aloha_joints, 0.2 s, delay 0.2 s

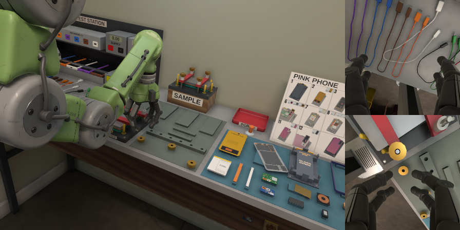R joints -13 -17 61 71 114 156 148, 458 -112 75, 0 0 -100, 93 -37 0, 35, tips 18 -25 147, 18 25 147, -18 24 147, -18 -25 147. L joints 34 10 76 22 128 138 -147, 496 480 146, 0 0 -100, 50 -87 0, 126, tips 18 74 147, 18 -74 147, -18 -74 147, -18 74 147. Torso joints 739. Base. Camera -122 -545 498, 77 43 -46, 54 -84 11
[0.597, 0.171, 1.321, 0.388, 2.230, 2.403, -2.560, 1.00, 0.018, 0.074, 0.147, 0.018, -0.074, 0.147, -0.018, -0.074, 0.147, -0.018, 0.074, 0.147, -0.219, -0.291, 1.072, 1.238, 1.984, 2.715, 2.584, 0.27, 0.018, -0.025, 0.147, 0.018, 0.025, 0.147, -0.018, 0.024, 0.147, -0.018, -0.025, 0.147, 0.739, 0.000, 0.000, 0.000]

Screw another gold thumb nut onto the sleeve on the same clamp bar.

[0.597, 0.172, 1.341, 0.364, 2.234, 2.397, -2.555, 1.00, 0.018, 0.074, 0.147, 0.018, -0.074, 0.147, -0.018, -0.074, 0.147, -0.018, 0.074, 0.147, -0.185, -0.292, 0.976, 1.258, 2.137, 2.530, 2.581, 0.27, 0.018, -0.025, 0.147, 0.018, 0.026, 0.147, -0.018, 0.025, 0.146, -0.018, -0.025, 0.147, 0.736, 0.000, 0.000, 0.000]
